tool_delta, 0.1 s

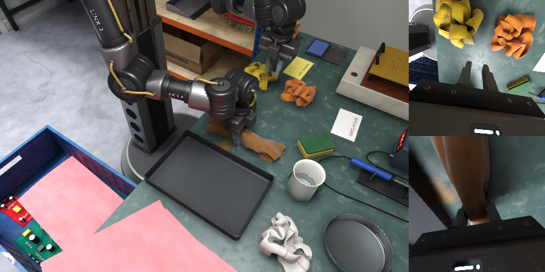R 115 722 557, 9 99 -6, 57 -1 82, 36. L 226 617 751, 0 100 0, 82 0 -57, 25. Base. Camera 741, 0 79 61, 100 0 0

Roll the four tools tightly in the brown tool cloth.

R500498502501501500496 L499500500 B500500500
